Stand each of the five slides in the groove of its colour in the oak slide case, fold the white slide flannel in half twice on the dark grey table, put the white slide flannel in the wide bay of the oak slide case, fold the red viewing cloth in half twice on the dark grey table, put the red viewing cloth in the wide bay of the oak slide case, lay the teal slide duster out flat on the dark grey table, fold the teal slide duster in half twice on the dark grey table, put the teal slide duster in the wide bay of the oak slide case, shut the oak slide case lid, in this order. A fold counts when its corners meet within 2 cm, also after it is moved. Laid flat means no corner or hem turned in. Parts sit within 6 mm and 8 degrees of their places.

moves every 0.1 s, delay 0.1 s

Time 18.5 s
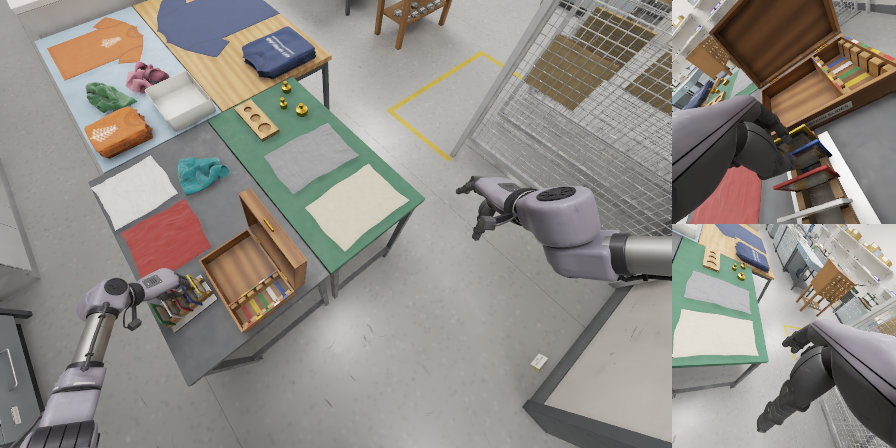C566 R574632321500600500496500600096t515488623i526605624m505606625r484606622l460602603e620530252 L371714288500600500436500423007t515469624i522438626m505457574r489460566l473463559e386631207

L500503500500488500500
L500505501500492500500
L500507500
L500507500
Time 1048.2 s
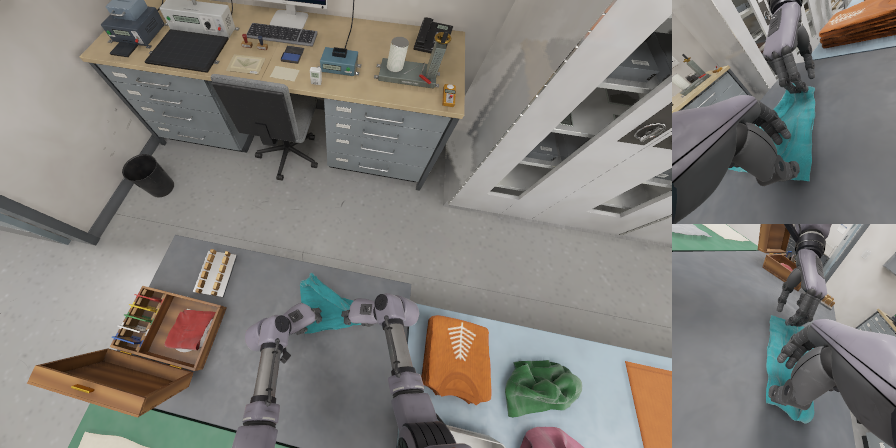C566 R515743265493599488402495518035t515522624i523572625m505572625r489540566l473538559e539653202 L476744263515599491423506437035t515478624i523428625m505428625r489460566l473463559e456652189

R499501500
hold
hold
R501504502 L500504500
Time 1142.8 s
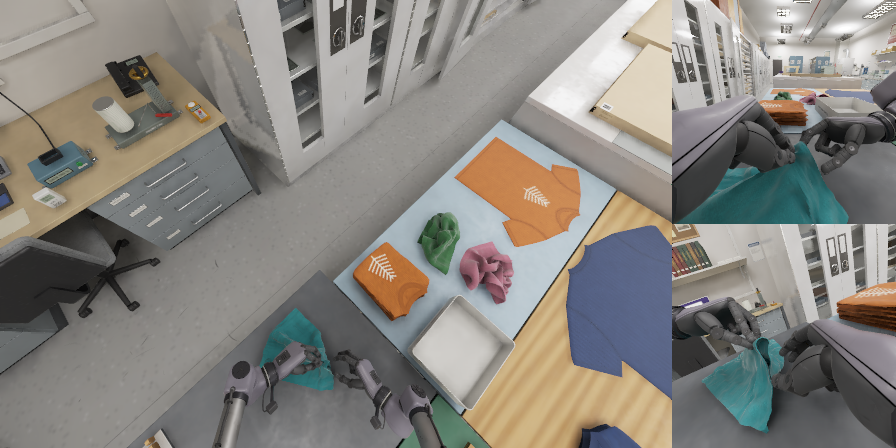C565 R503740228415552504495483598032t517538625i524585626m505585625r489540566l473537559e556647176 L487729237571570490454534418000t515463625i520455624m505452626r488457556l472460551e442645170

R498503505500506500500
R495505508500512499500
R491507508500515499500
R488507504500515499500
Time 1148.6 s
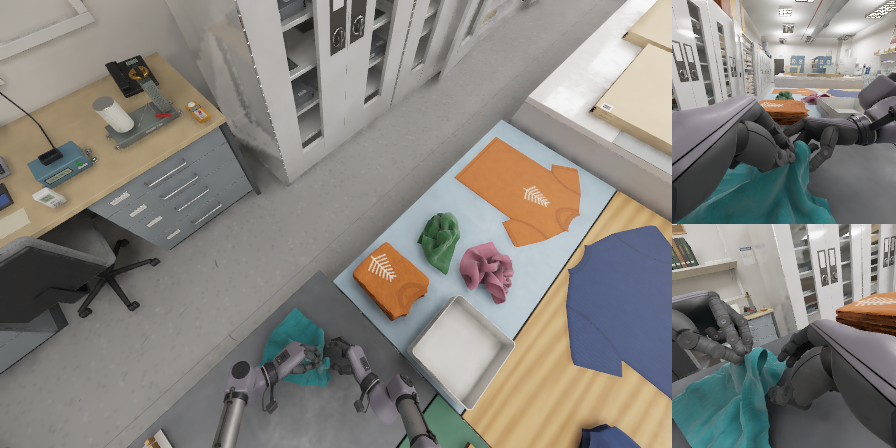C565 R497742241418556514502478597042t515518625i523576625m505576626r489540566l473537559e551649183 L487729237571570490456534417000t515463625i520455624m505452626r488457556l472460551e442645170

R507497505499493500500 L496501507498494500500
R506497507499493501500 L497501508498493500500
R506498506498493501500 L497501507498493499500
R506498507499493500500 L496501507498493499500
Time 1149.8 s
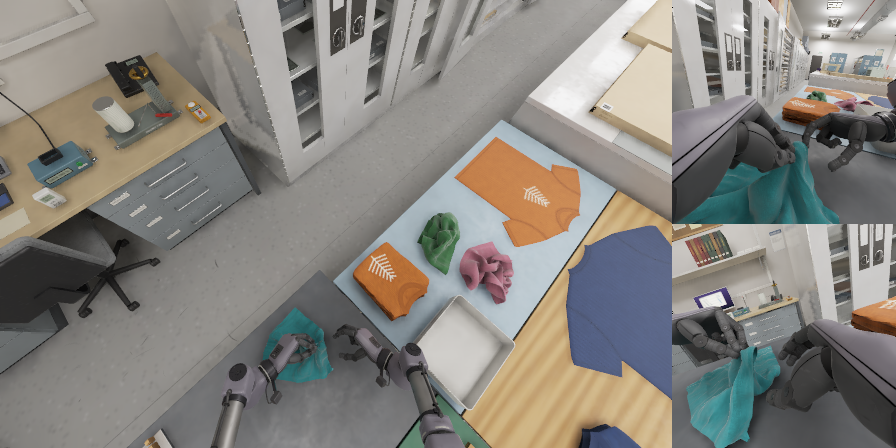C565 R504739248417555489475482595047t515516625i523578625m505577626r489540566l473537559e556650189 L482729247574567506483527405000t515463625i520455624m505452626r488457556l472460551e441645169

hold
hold
hold
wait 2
R503499501501500498500t500505500i500497500m500496500 L501503499500501502500
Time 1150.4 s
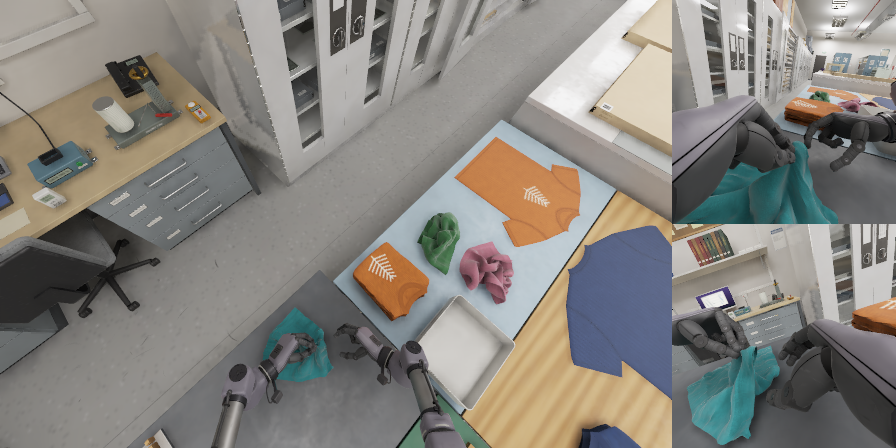C565 R505739249417555488474483595047t515516625i523578625m505577626r489540566l473537559e557650190 L482729248574567507485526405000t515463625i520455624m505452626r488457556l472460551e441644169

R506498502502499495500t500506500i500495500m500495500 L502505498500501504500
R508497503503499493500 L503506498500501506500
R508496503504500493500t500505499i500499500m500498499 L503508497500502506500
R509495504504500493500t500501500i500499500m500499500 L503509497500503507500
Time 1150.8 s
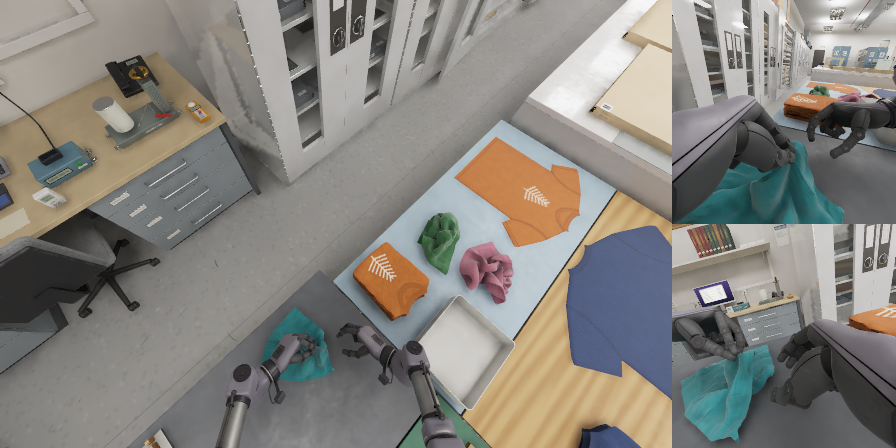C565 R507738250422561489472482594036t515522625i523573625m505573626r489540566l473537559e557650186 L483732247570572505482525405000t515463625i520455624m505452626r488457556l472460551e443644168

R511495504504500492500t500499500 L503509496500503508500
R511494505504500491500 L504509496500502508500
R511495504505500491500t500499500 L504510495500502508500
R511495504505500491500 L504510495500503508500
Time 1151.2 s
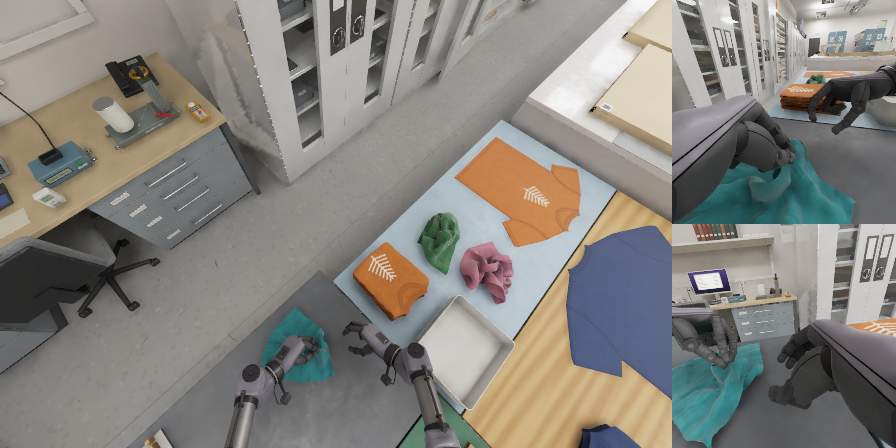C565 R512736251430571493469480593036t515522625i523572625m505572626r489540566l473537559e557648181 L484736245562579503476523406000t515463625i520455624m505452626r488457556l472460551e448644168

R512495504505500490500 L504510495500503508500
R511495504505500491500 L504510495500502508500
R511495505505500491500 L504510495500502509500
R511495505504500491500 L504510495500503508500
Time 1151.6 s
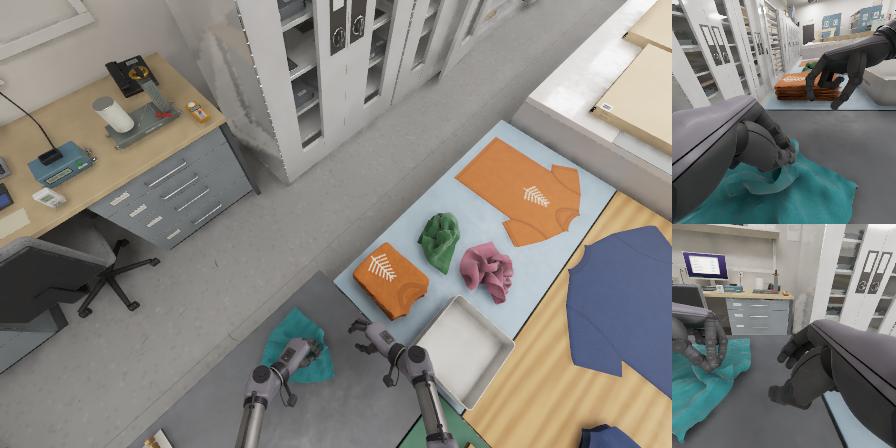C565 R518734253441580498466477591036t515522625i523572625m505572626r489540566l473537559e556646176 L485741243552585501470520407000t515463625i520455624m505452626r488457556l472460551e453644168

R510495504504500491500 L504510495500503508500
R509496503504500492500 L503509496500502507500
R509497503504500493500 L503507496500502507500
R507497503503500494500 L503506497500502506500
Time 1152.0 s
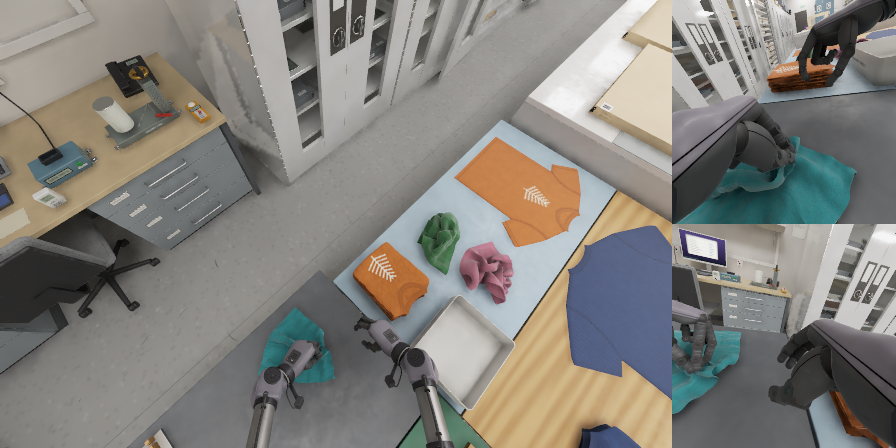C565 R523733255451587503463476590036t515522625i523572625m505572626r489540566l473537559e555645172 L486745241542591499464516408000t515463625i520455624m505452626r488457556l472460551e458644169

R506497503503500495500 L502506497500502505500
R504498502 L501504498
L501501499500500501500
R500500500500500499500
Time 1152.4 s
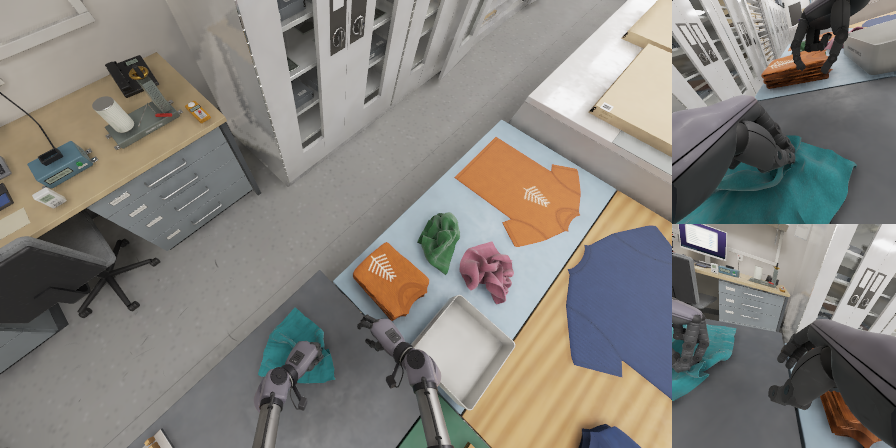C565 R525732256456590506462476589036t515522625i523572625m505572626r489540566l473537559e554644171 L487747240537593499461514409000t515463625i520455624m505452626r488457556l472460551e460643169

hold
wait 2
Li500504498
Lt501491497i500497501m500500498r500501502l500501502
Lt501505499i501484503m500487500r500501505l500501504
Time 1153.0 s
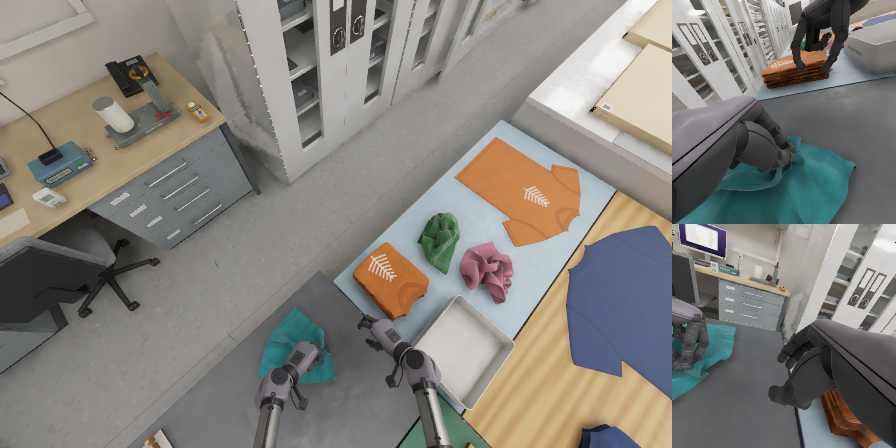C565 R525732256457590506462476589036t515522625i523572625m505572626r489540566l473537559e554644171 L487747240537593499461514409000t515463625i520455624m505452626r488457556l472460551e461643169

Lt500515499i502477502m500480499r500502509l501503506
Lt501516500i502478501m500481500r500502508l501502506
Lt500511500i501485499m500488500
Li501493499
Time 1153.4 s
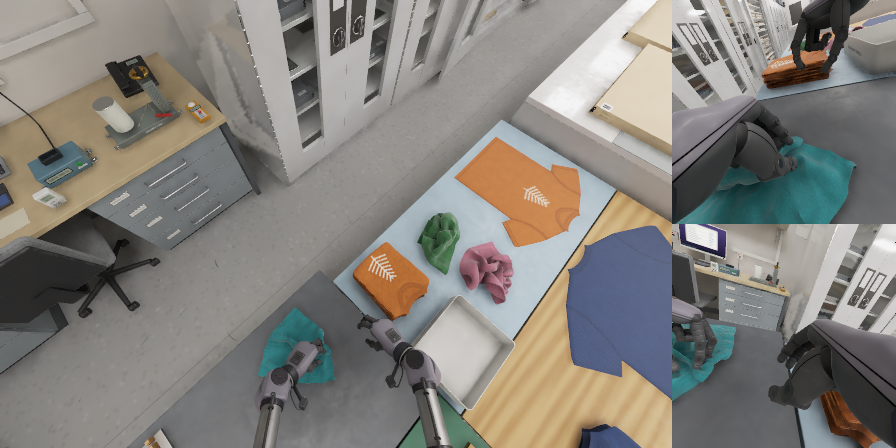C565 R525732256457590506462476589036t515522625i523572625m505572626r489540566l473537559e554644171 L487747240537593499461514409019t515471624i522439627m505436625r489459563l473462556e461643169

hold
hold
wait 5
L500499500
L499496500500499499500
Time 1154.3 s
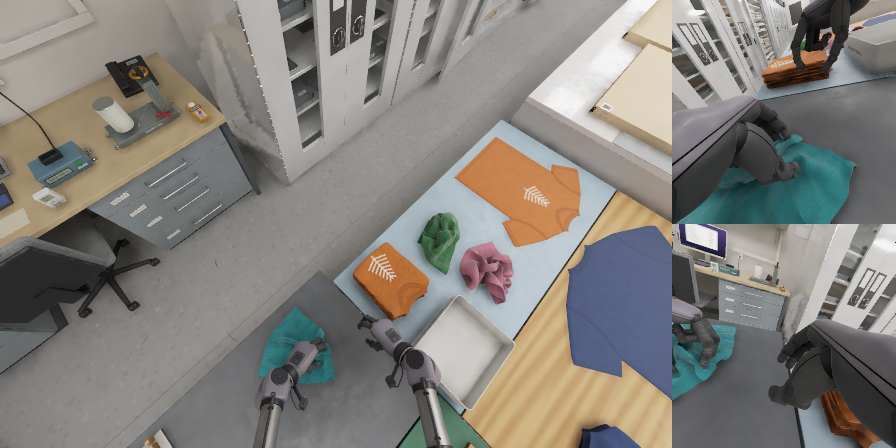C565 R525732256457590506462476589036t515522625i523572625m505572626r489540566l473537559e554644171 L487747240537593499461514409035t515479624i523428626m505428625r489460566l473463559e461643169

L499491500501499499500
L499488499502499498500
L499487500502498497500
L497487501502497498500
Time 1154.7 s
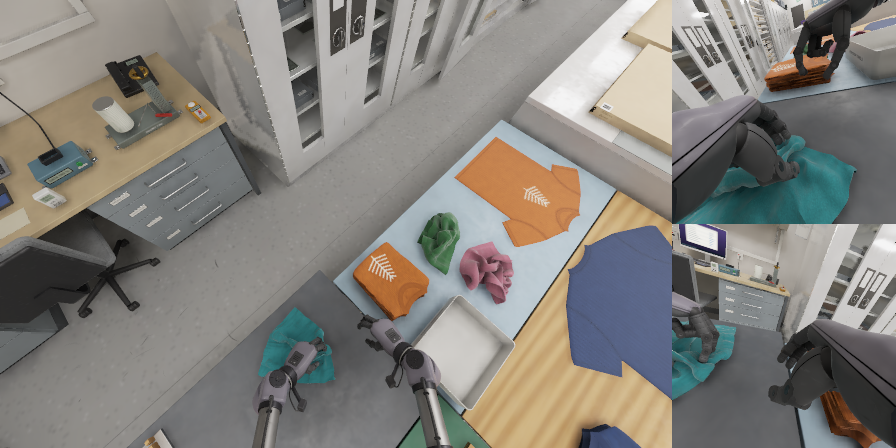C565 R525732256457590506462476589036t515522625i523572625m505572626r489540566l473537559e554644171 L487743240538592501463516409035t515479624i523428626m505428625r489460566l473463559e461642166

L495487502502497498500
L493488503502498497500
L490489505502498497500
L489490508502498497500
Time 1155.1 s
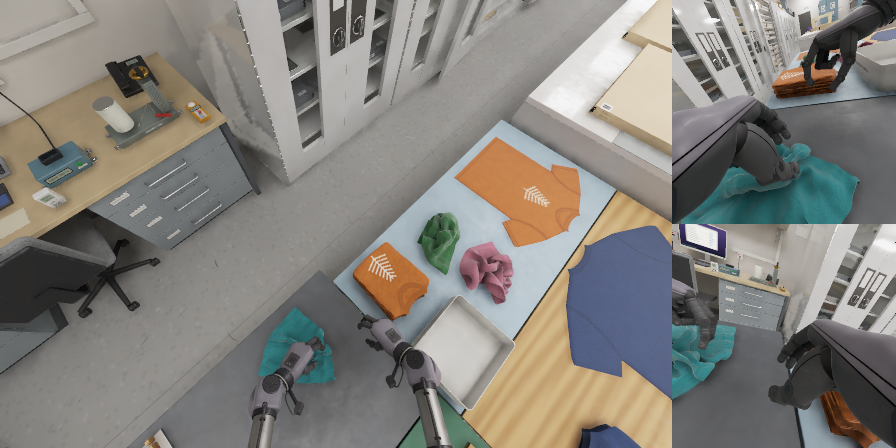C565 R525732256457590506462476589036t515522625i523572625m505572626r489540566l473537559e554644171 L485738240542591505467520408035t515479624i523428626m505428625r489460566l473463559e459640162

L488492508501498497500
L488494508501498498500
L490495506502498499500
L495497504501499499500
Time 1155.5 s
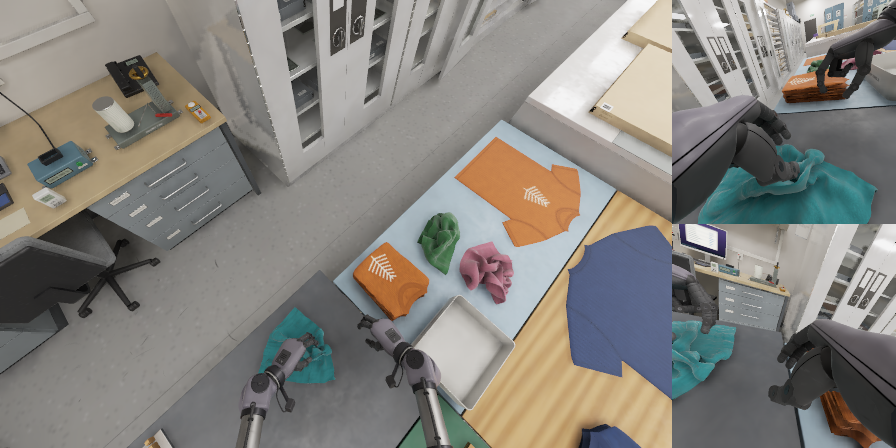C565 R525732256457590506462476589036t515522625i523572625m505572626r489540566l473537559e554644171 L480734244545589508470523407035t515479624i523428626m505428625r489460566l473463559e454641162

L498499501
hold
hold
hold
B500501506
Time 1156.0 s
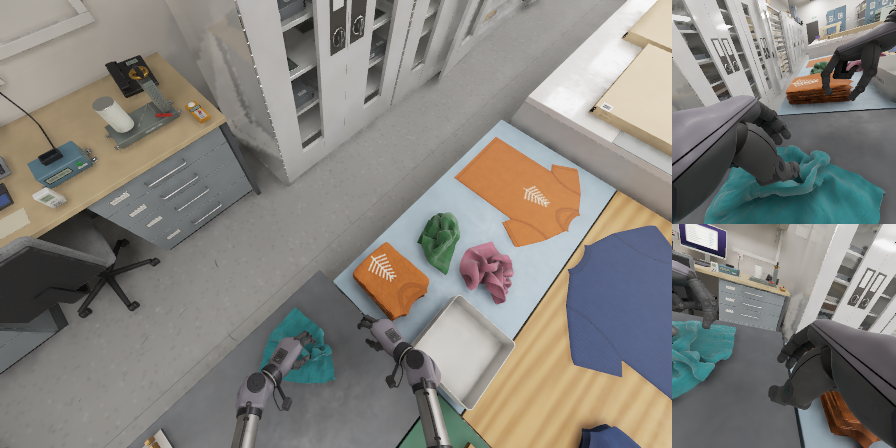C565 R525732256457590506462476589036t515522625i523572625m505572626r489540566l473537559e554644171 L479733245545589509471524407035t515479624i523428626m505428625r489460566l473463559e452641162

B501501517
B502502530
B502503541
B502504551
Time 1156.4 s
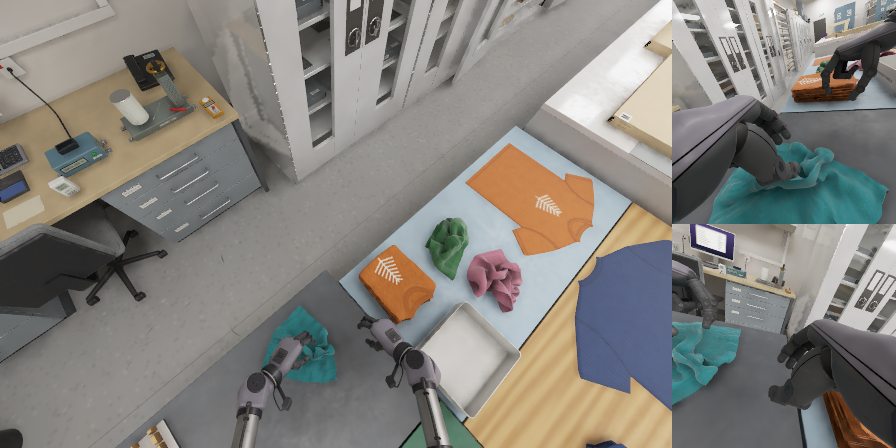C566 R522735256457590505459476588036t515522625i523572625m505572626r489540566l473537559e553647170 L476736244545589510474524406035t515479624i523428626m505428625r489460566l473463559e452644160

B503505559
B504506567
B504506573
B504506576
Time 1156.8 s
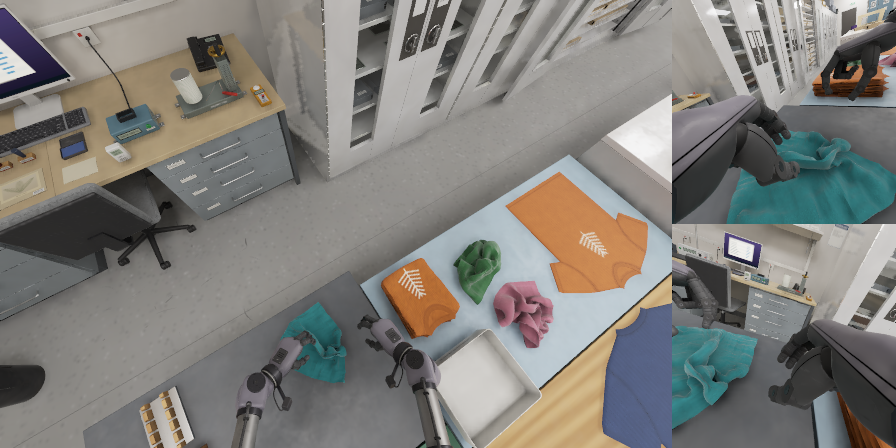C565 R524735259457590505459476588036t515522625i523572625m505572626r489540566l473537559e556647172 L478736246545589510475524406035t515479624i523428626m505428625r489460566l473463559e454644163

B504506578
B504506577
B503506574
B503506570
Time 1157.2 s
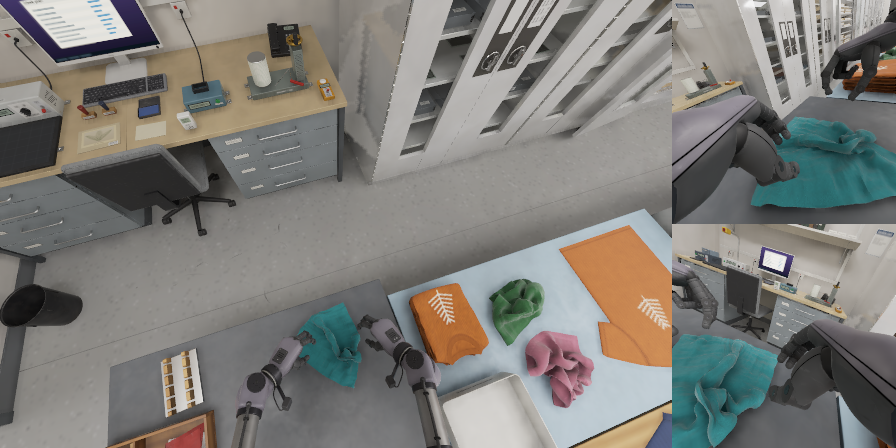C566 R522733256457590504458476588036t515522625i523572625m505572626r489540566l473537559e553645170 L476735243545589511475524406035t515479624i523428626m505428625r489460566l473463559e452642160

B503506565
B503505555
B502504547
B502502535
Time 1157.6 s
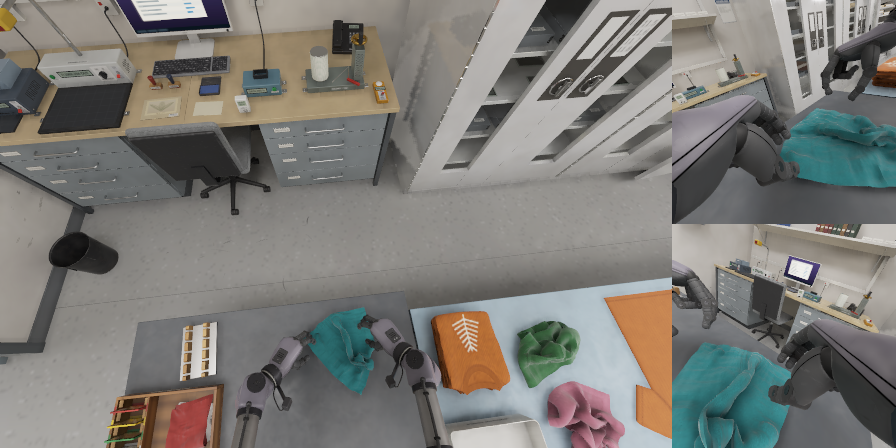C565 R522733256457590505459476588036t515522625i523572625m505572626r489540566l473537559e553646170 L476735243545589510474524406035t515479624i523428626m505428625r489460566l473463559e451642160

B501501524
B501501512
hold
hold
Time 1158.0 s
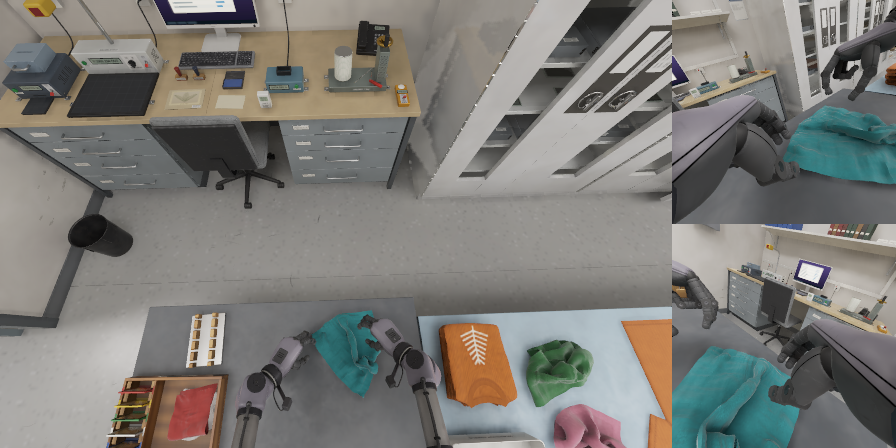C566 R527732256457590505461476589036t515522625i523572625m505572626r489540566l473537559e556644170 L480734244545589509472524407035t515479624i523428626m505428625r489460566l473463559e455641160

hold
hold
hold
R502503505500502500500 L502503503500500499500
R504507511500503499500 L504506506501499497500
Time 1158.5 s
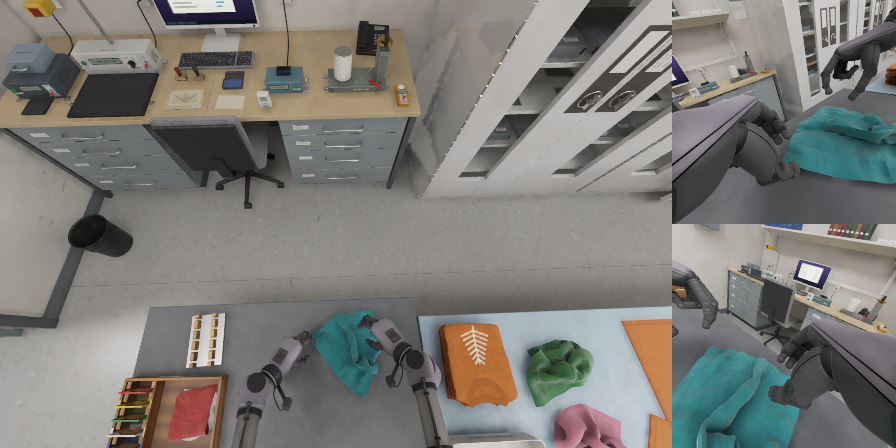C566 R527732256457590505461476589036t515522625i523572625m505572626r489540566l473537559e556644170 L480734244545589509472524407035t515479624i523428626m505428625r489460566l473463559e455641160

R505509516500504499500 L505508509501499496500
R505510517501505499500 L505509510501499496500
R507511517501506499500 L506509511501499496500
R507512519500506499500 L506510511501499495500
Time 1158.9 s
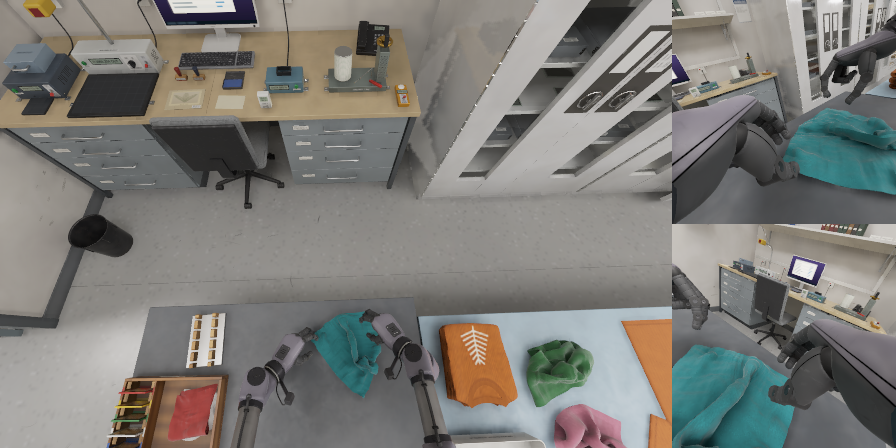C566 R529736262458590508466476591036t515522625i523572625m505572626r489540566l473537559e557647175 L483737247550586511475526407035t515479624i523428626m505428625r489460566l473463559e454644165

R506511519500505499500 L506510510501499495500
R505511517501505499500 L505509510501499496500
R505509514501505499500 L505508508501499496500
R505508512500504499500 L505508507
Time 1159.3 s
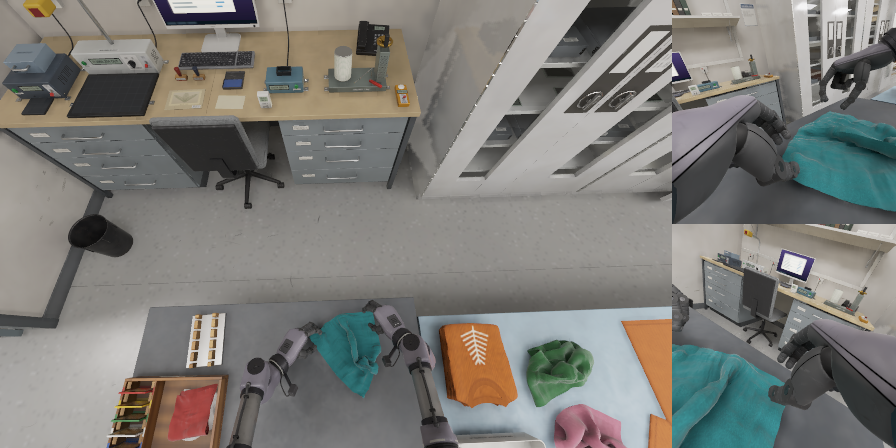C566 R531741270460591512473476593036t515522625i523572625m505572626r489540566l473537559e558649182 L485741252555582513478529407035t515479624i523428626m505428625r489460566l473463559e452647173

R503510508 L504509505500500498500
R502511504 L503510503500500499500
R501511501 L501511500
R500510500 L500510499
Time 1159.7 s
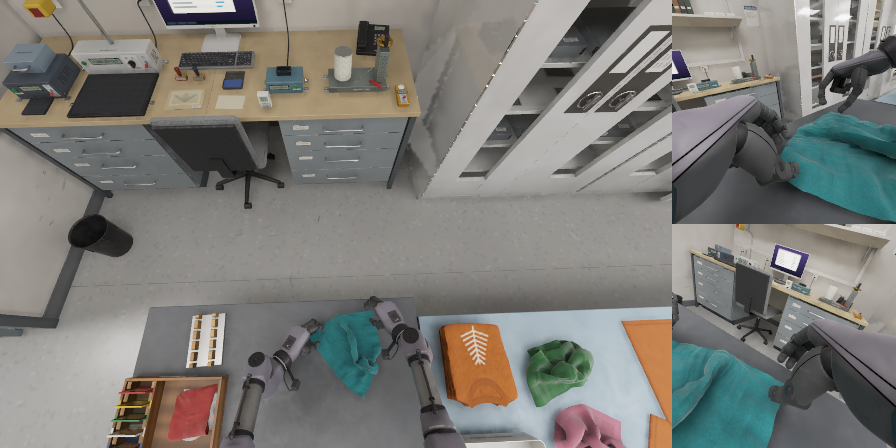C566 R533745273461591514476476594036t515522625i523572625m505572626r489540566l473537559e558651187 L487745254558581514480531407035t515479624i523428626m505428625r489460566l473463559e451649179

R500508500 L500508499
R500505500 L499505500
R500503500 L497503502500502501500
L494501504500505502500
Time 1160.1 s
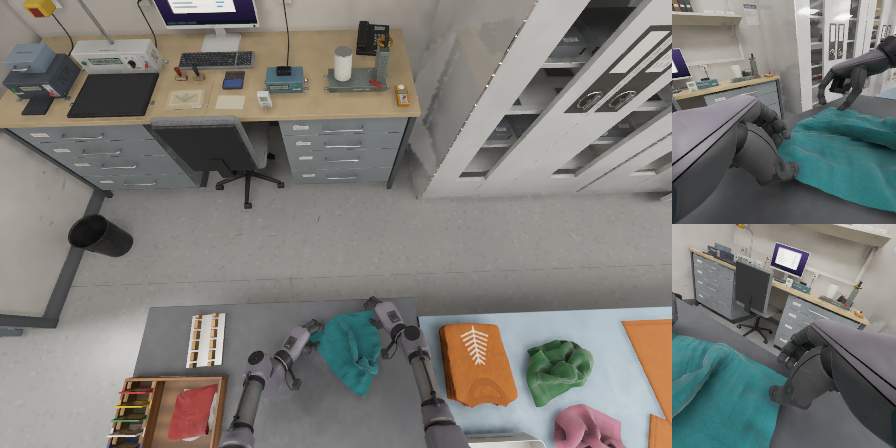C566 R533749274461591514476476594036t515522625i523572625m505572626r489540566l473537559e559651191 L487748254558581514480531407035t515479624i523428626m505428625r489460566l473463559e450650182

L490500507500506503500
L489500510500505503500
L489500513500505502500t498501500
R500500501 L490500515500506502500
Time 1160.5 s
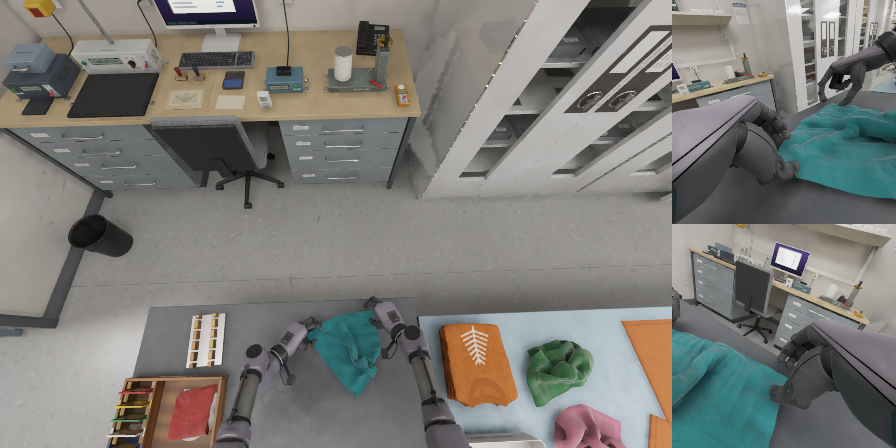C566 R533749274461591514476476594035t515522624i523572625m505572626r489540566l473537559e559651191 L484749257555583510472530409034t516478624i523428626m505428625r489460566l473463559e448651185

R499500502t499499500 L490500519500506503500
R499500503 L492500520500505502500
R498501504 L494501522500505502500
R497501505 L496501523500506503500
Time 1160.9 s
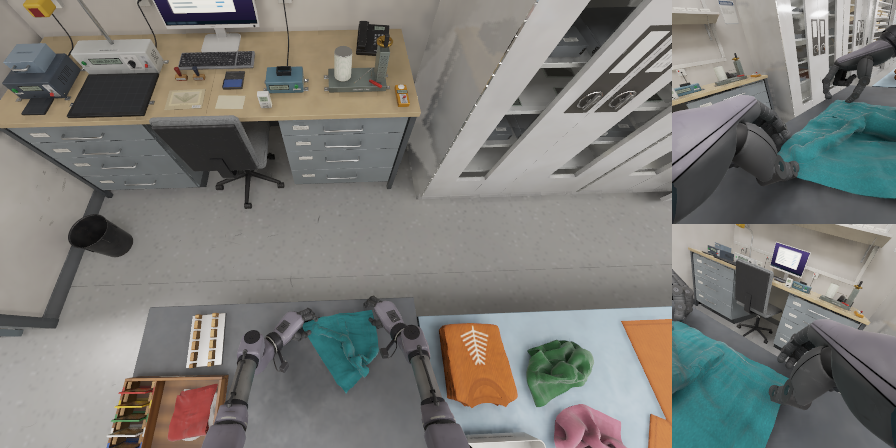C566 R533749274461591514476476594036t515522624i523572625m505572626r489540566l473537559e559651191 L480748264554584505464529411034t515478624i523428626m505428625r489460566l473463559e446652192

R496500508 L497500523500506503500
R496500509 L498500520501505502500
Rt499499500 L499500512501503501500t498502501
L500500504
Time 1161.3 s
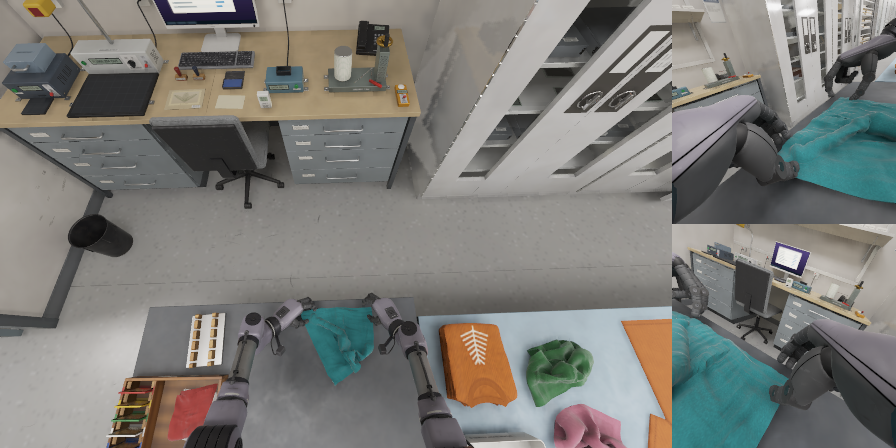C566 R531749277461591513476476594035t515522624i523572625m505572626r489540566l473537559e558652194 L478749273551586501455528415034t516478624i523428626m505428625r489460566l473463559e445653202

Lt498502500
L501501499500500500500
Lt498502500
R500501501 L500501500
R500501503 L499501502500499500500t498502500
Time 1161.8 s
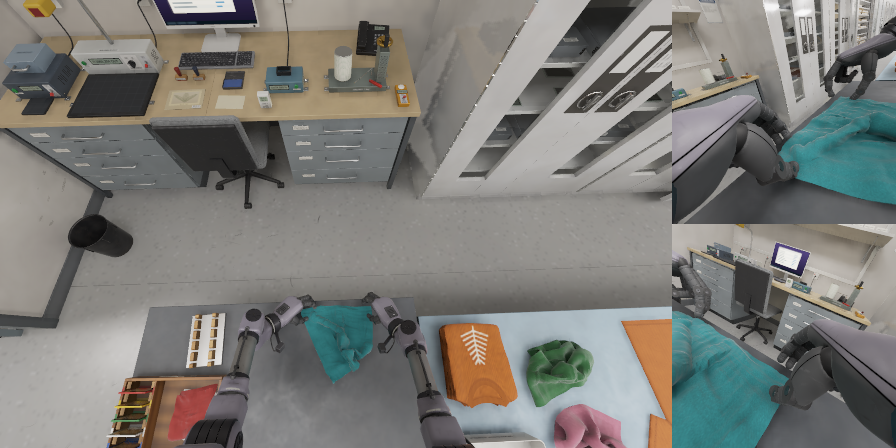C566 R531749277461591514476476594035t515522624i523572625m505572626r489540566l473537559e558652194 L478749274550586501454527415034t515478624i523428626m505428625r489460566l473463559e445653204

R499501506500500501500 L497501505499498500500
R498501509 L497501509499497500500
R498501512500500502500 L497501512499496499500
R498501512500499502500 L497501512499496499500t497502500
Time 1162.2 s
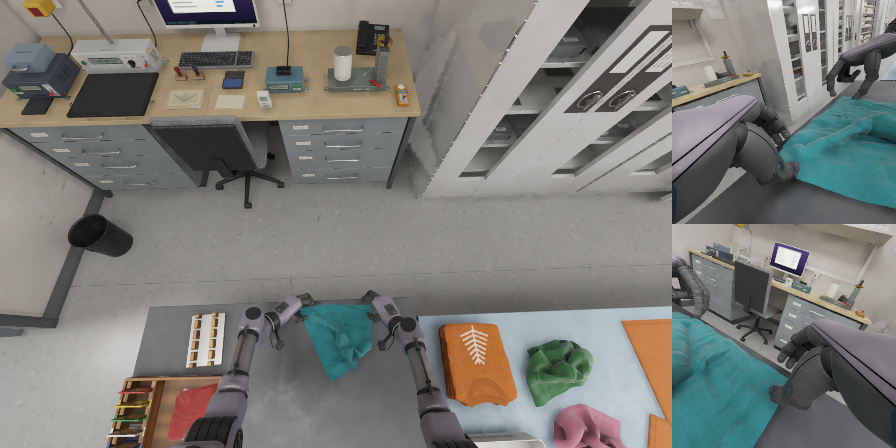C566 R531749280461591513476476594036t516521624i523572625m505572626r489540566l473537559e558652196 L477749276550586501456526414035t515478624i523428626m505428625r489460566l473463559e445653205

R498501512500499502500 L497501512500496500500
R498501512 L497501513500496500500
R498501512500500502500 L497501512499497499500
R498501511 L497502511499497500500
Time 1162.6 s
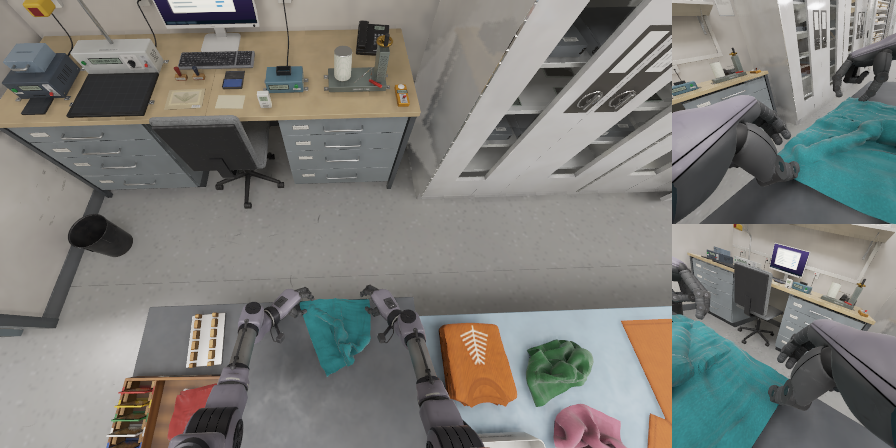C566 R530749284458590512476476594036t516521624i523572625m505572626r489540566l473537559e558653201 L476749282551586502462525411035t515479624i523428626m505428625r489460566l473463559e445652209

R498501510500499501500t497499501 L497501510500497500500
R498501508500499501500 L498501507500497500500
R498501507 L498501506
Rt497500500 L499501504500499500500
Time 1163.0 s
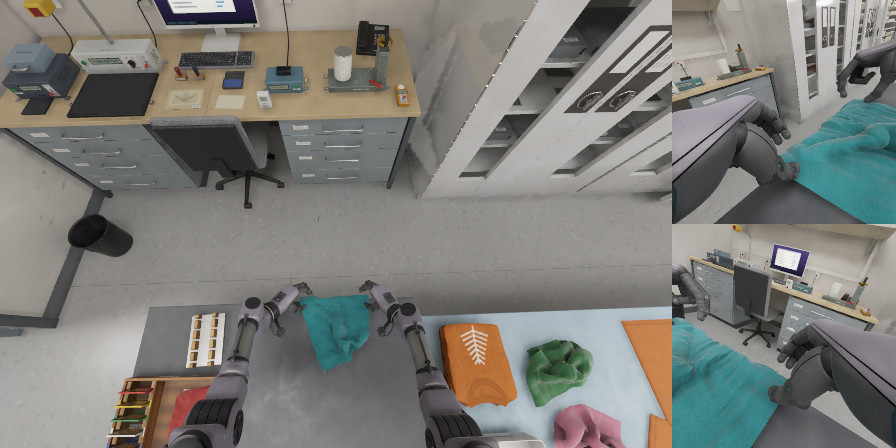C566 R530749288456589511476477594037t516521625i523572625m505572626r489540566l473537559e559653206 L475749286551586503465524409036t516479624i523428626m505428625r489460566l473463559e444652212

Lt496501501
Rt496501499
hold
Rt496501499 Lt496501500
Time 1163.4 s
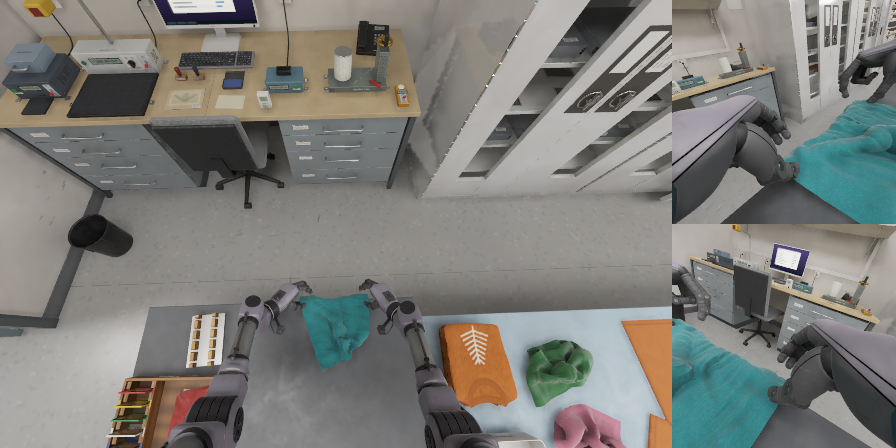C566 R529749289456589511476477594037t516521625i523572625m505572626r489540566l473537559e558653207 L474749287552586503466523409035t515479625i523428626m505428625r489460566l473463559e444652213

Rt497501500
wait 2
Lt496501499
R500501502 L501502500
R500500504t498499500 L501502503
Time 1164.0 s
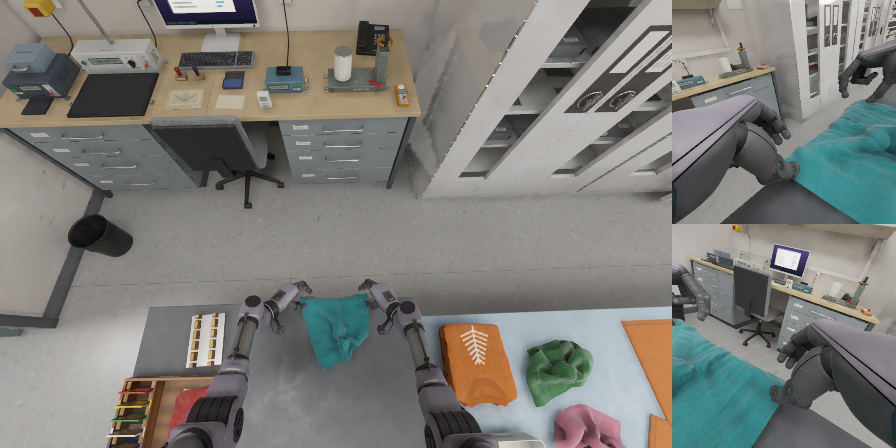C566 R529749289456589511476477594035t515522624i523572625m505572626r489540566l473537559e559653207 L474749287551586503466523409035t515479625i523428626m505428625r489460566l473463559e444652213

R500500505 L501501505t496500500
R500500505 L501501505
L501501503
hold
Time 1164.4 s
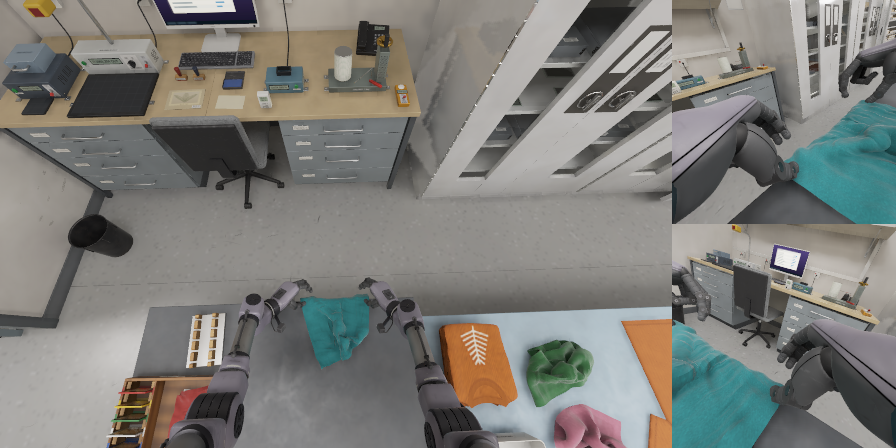C566 R529749291456589511476476594035t514522624i523572625m505572626r489540566l473537559e559653208 L474749289551586503466523409035t515478624i523428626m505428625r489460566l473463559e444652215

R501499501 L500500500
R501495502 L500496500
R502492502499501501500t500499500 L498494500499499499500
R502492502495502502500t502500500 L497493501495497498500t501501500
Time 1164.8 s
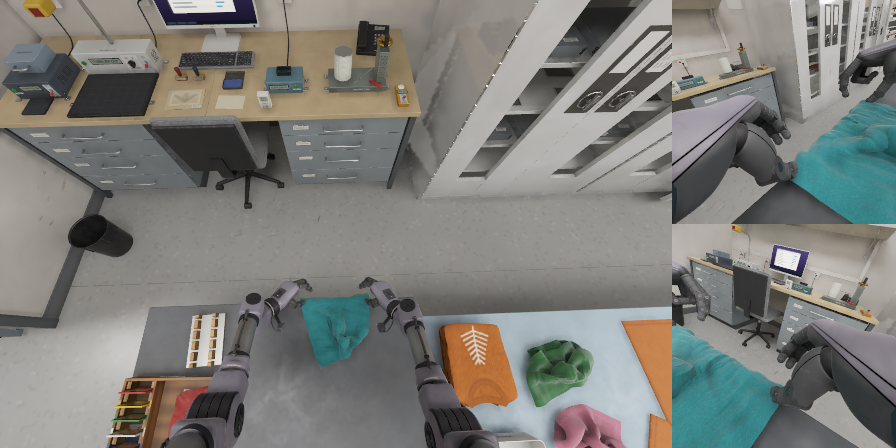C566 R530748291456589511476476594036t513522624i523572625m505572626r489540566l473537559e559653208 L474748289551586503466523409035t512478624i523428626m505428625r489460566l473463559e444652214

R504493503492502503500 L494494502492496498500t503500500
R505493504489502504500 L493494503490494497500
R507493505488503505500 L492494503488493497500t502500500
R508494505487504505500 L491494503487493497500
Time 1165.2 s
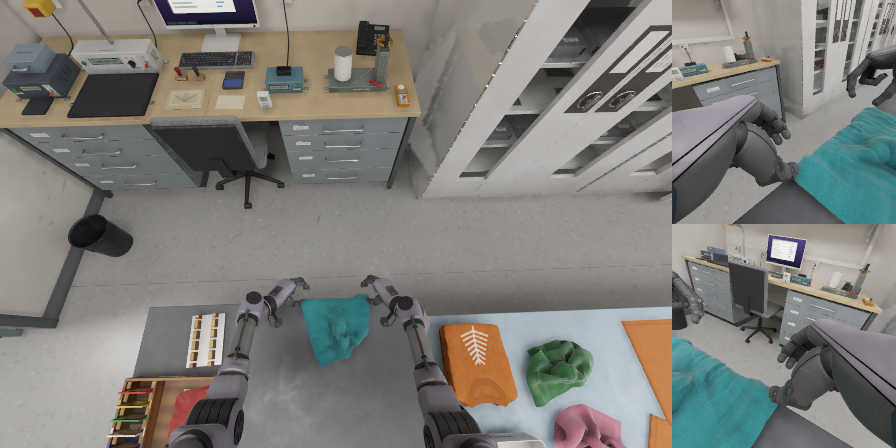C566 R531745292452588503480486597036t515521624i523572625m505572626r489540566l473537559e558653207 L472745290554584497473514405035t514478624i523428626m505428625r489460566l473463559e445652212

R509495505486504505500 L490494504486493496500
R509495506486504505500 L489496505486493496500
R510496506486503505500 L489496506486493497500
R510497506487503505500 L489497505487494497500
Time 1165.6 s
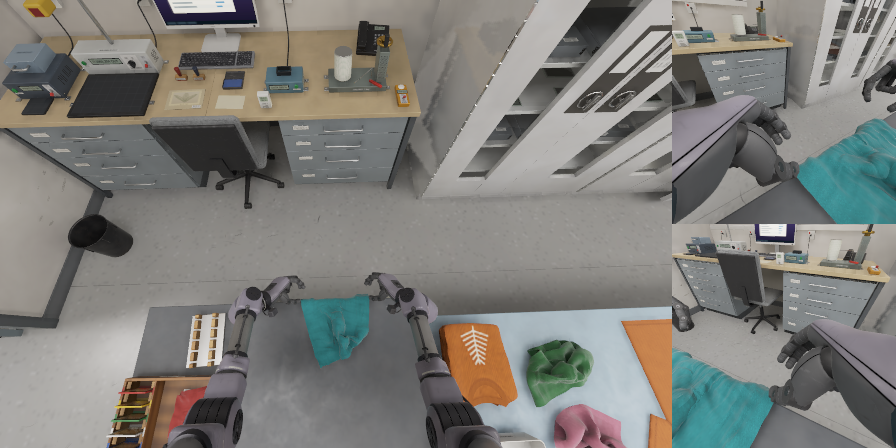C566 R534742293445583488486505599036t515521624i523572625m505572626r489540566l473537559e560653211 L468743291560579486483496402035t515479624i523428626m505428625r489460566l473463559e444652213

R510498505488503504500 L490497504488494497500
R508499504490503503500 L491498503489495498500
R507500503493502502500 L494499503492496498500
hold
